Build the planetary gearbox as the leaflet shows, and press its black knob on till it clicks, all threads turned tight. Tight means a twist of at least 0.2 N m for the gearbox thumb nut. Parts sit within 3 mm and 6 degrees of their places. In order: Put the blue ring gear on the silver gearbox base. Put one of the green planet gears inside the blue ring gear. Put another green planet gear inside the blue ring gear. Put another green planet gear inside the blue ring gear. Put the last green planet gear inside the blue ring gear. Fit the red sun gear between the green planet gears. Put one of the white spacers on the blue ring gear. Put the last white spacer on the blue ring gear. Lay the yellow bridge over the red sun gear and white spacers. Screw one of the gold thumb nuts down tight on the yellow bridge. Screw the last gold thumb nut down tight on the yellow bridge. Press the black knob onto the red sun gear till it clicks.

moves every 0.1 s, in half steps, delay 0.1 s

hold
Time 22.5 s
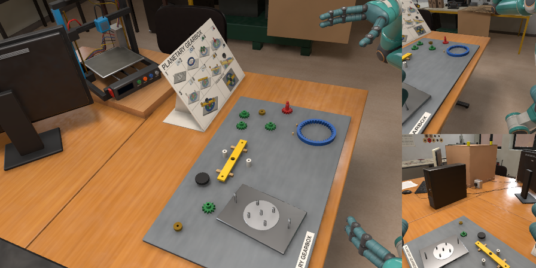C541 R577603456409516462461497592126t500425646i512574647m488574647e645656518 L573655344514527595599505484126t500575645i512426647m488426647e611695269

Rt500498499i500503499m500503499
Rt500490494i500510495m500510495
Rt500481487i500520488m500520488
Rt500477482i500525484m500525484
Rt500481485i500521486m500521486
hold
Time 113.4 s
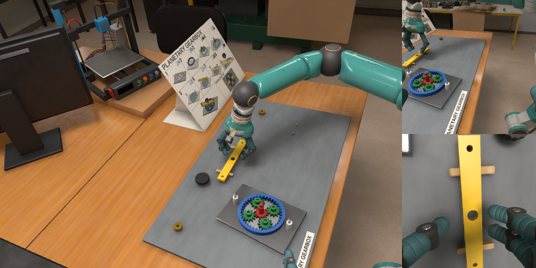C541 R502697450489599503412489546040t500471646i512528647m488528647e576638476 L539655327523527594597505475126t500575645i512426647m488426647e570695248

R492518508495502483500
R494520508
R497524505499500498500
R499524502
R498516501
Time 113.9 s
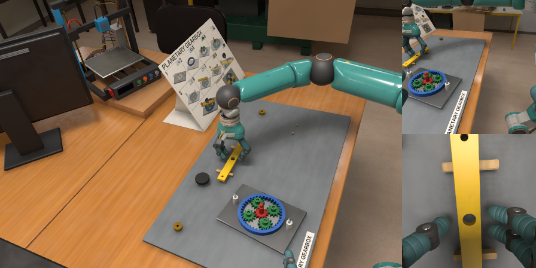C541 R501702452500600500412500547040t500471646i512528647m488528647e573642472 L539655327523527594597505475126t500575645i512426647m488426647e570695248

hold
hold
hold
Rt500506500i500495500m500495500
hold
Ri500495500m500495500
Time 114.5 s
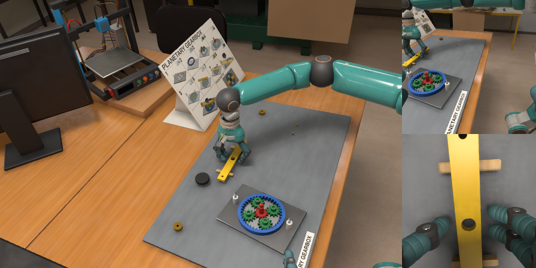C541 R501704452500600500412500547036t500473646i512526647m488526647e573642472 L539655327523527594597505475126t500575645i512426647m488426647e570695248

Rt500506500i500495500m500495500
Rt500506500i500495500m500495500
Ri500495500m500495500
Ri500495500m500495500
Rt500506498i500496499m500496499
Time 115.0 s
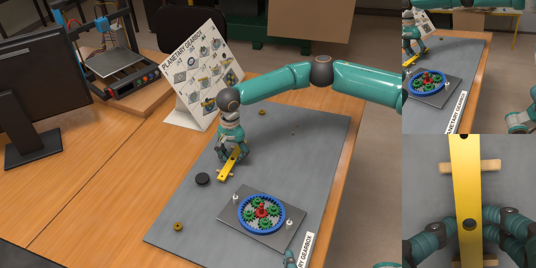C541 R501704452500600500412500547023t500480646i512520647m488520647e573642472 L539655327523527594597505475126t500575645i512426647m488426647e570695248

Rt500516494i500489496m500489496
Rt500525488i500483493m500483493
R500490500t500526487i500481492m500481492
R500470500t500526487i500480492m500480492e501478502
R504446491500498500500t500525488
R509432471
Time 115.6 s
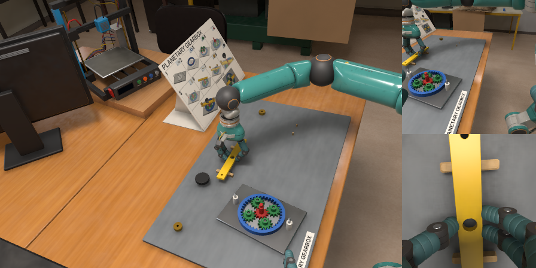C541 R501700452500600500412500547020t500482645i512519647m488519647e573638473 L539655327523527594597505475126t500575645i512426647m488426647e570696248

R513440455500480500500
R516466444500452500500
R521486430500432500500
R526496412500426500500
R528498403500426500500
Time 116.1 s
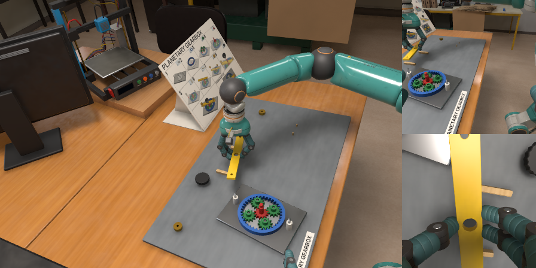C541 R505689437499600500401499511020t500482645i512519647m488519647e571636471 L539655327523527594597505475126t500575645i512426647m488426647e570696248

R529500399499426498500e474498474
R529500399499428498500
R529500399500428500500
R528502403500430500500
R526500412500436500500
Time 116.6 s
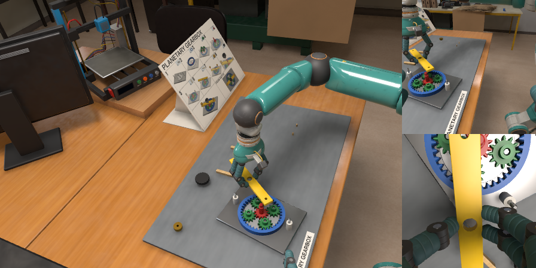C541 R513689410500600500416500446020t500482645i512519647m488519647e563636463 L539655327523527594597505475126t500575645i512426647m488426647e570695248

R522500428500448500500
R516498450500464500500
R509498471498478501500
R503500489
hold
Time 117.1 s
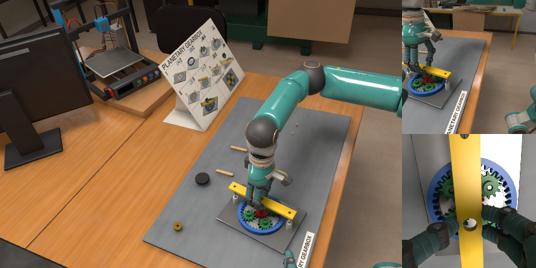C541 R517689396499600500441500419020t500482645i512519647m488519647e559637457 L539655327523527594597505475126t500575645i512426647m488426647e570695248

hold
hold
R498502501
R498506501498500501500
R500510500496500501500
R500512500
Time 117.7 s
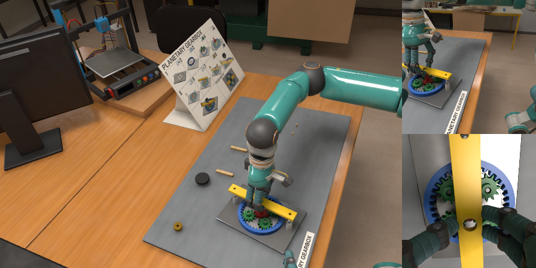C541 R517690396499600498441498420020t500482645i512519647m488519647e560638458 L539655327523527594597505475126t500575645i512426647m488426647e570695248

R500512500
R499512498
R500510500
R500510500
R500510500
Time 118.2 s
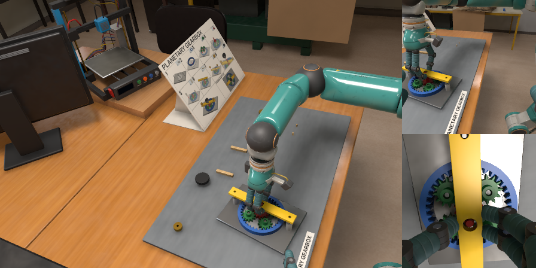C541 R517693396499600498441498420020t500482645i512519647m488519647e560640458 L539655327523527594597505475126t500575645i512426647m488426647e570695248

R500510500e501498502
R500510500
R500510500
R500510500
R500510500
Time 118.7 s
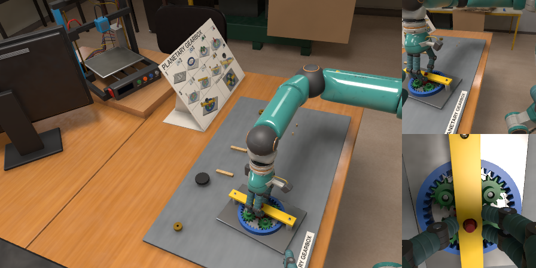C541 R517696396499600498441498420020t500482645i512519647m488519647e560641458 L539655327523527594597505475126t500575645i512426647m488426647e570695248

R500508500
hold
R500502500
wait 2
Rt500515494i500487495m500487495
Rt500503499i500498499m500498499
Rt500499500i500501500m500501500
Rt500498500i500502500m500502500
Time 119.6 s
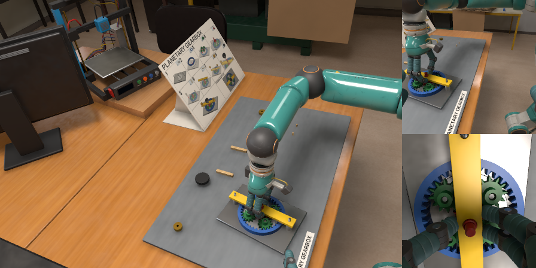C541 R517697396499600498441498420023t500480645i512521647m488521647e560641458 L539655327523527594597505475126t500575645i512426647m488426647e570695248

Rt500497500i500503500m500503500
R500500500t500495500i500505500m500505500
R500498500t500494500
R500490500t500496500i500502500m500502500
R500474500
R501458504
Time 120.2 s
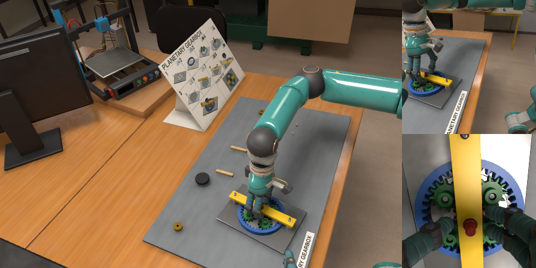C541 R517696396499600498441498420034t500474645i512525647m488525647e560640458 L539655327523527594597505475126t500575645i512426647m488426647e570695248

R505452528501502502500
R511456555501506504500
R515470581504516507500
R519488594507524512500
R522498604508526514500e573482570
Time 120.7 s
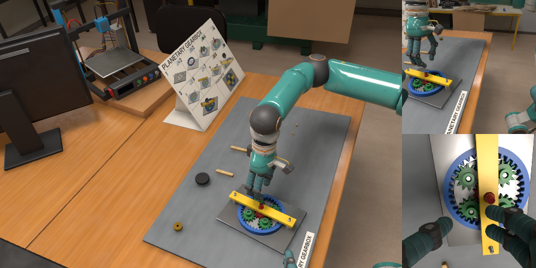C541 R519686409494600500434497425034t500474645i512525647m488525647e569635470 L539655327523527594597505475126t500575645i512426647m488426647e570695248

R521502608507526512500e580478567
R521500610507526511500
R521500610507524511500
R521502610507524512500
R521500610507524512500
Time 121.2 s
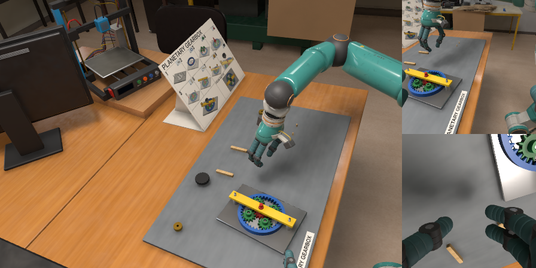C541 R525686438484598509419492442034t500474645i512525647m488525647e591630485 L539655327523527594597505475126t500575645i512426647m488426647e570695248

R523500610507524512500
R521500610507524512500
R521500610507524512500
R521500610507526512500
R521500608507526512500
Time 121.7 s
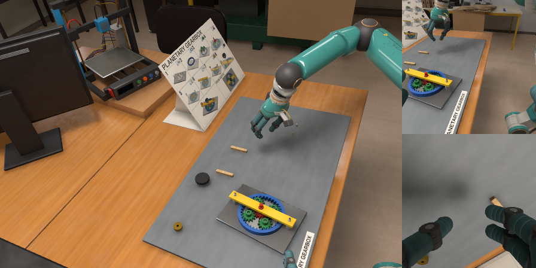C541 R531686468476595520409485461034t500474645i512525647m488525647e613623491 L539655327523527594597505475126t500575645i512426647m488426647e570695248

R521502608507524512500
R519508603506522513500
R519516592505520511500
R516530583503514505500
R514540575
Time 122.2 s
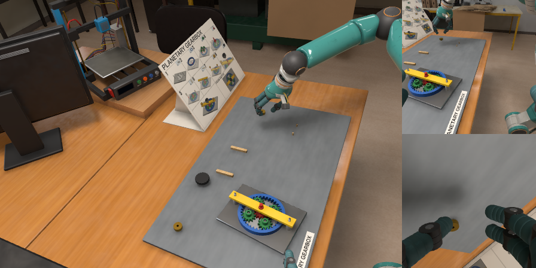C541 R536688495471591531405477479034t500474645i512525647m488525647e625619491 L539655327523527594597505475126t500575645i512426647m488426647e570695248

R511538555
R507528535
R502514516
R501506504
hold
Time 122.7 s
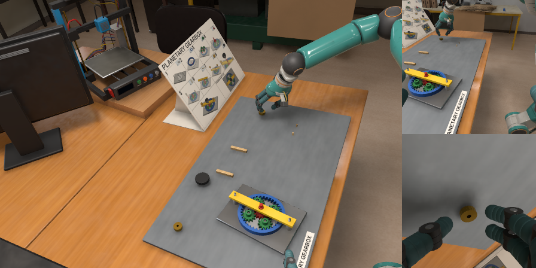C541 R538695506471591531405477480034t500474645i512525647m488525647e626619491 L539655327523527594597505475126t500575645i512426647m488426647e570695248

hold
R497502505497500497500
R494506510492500492500
R492510515484500486500
R489512520478500481500
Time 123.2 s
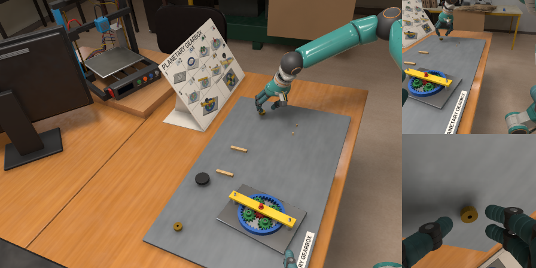C541 R538697507475593527404480481034t500474645i512525647m488525647e623621492 L539655327523527594597505475126t500575645i512426647m488426647e570695248

R487514522475500478500e446528500
R487514522475500476500
R490512517475500478500
R493512514478500481500
R493512512486500487500
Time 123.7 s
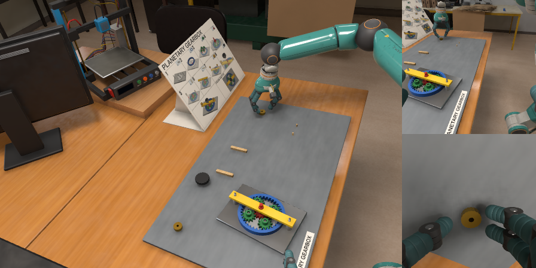C541 R535700512495600505401496483034t500474645i512525647m488525647e608629491 L539655327523527594597505475126t500575645i512426647m488426647e570695248

R494516510494500491500
R498520507497500497500
R499522502
R501514502
hold
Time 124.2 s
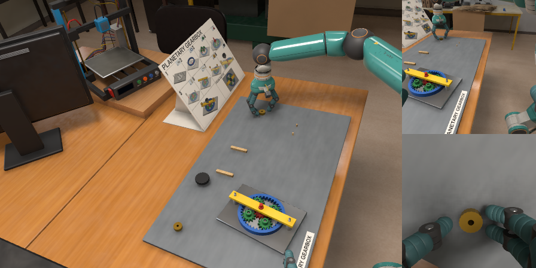C541 R534704514500600500401500483034t500474645i512525647m488525647e604633490 L539655327523527594597505475126t500575645i512426647m488426647e570695248

hold
R500500500
Rt500504500i500495500m500495500
Rt500505500
Ri500495500m500494500
Rt500505500i500495500m500494500
Rt500505500i500495500m500494500
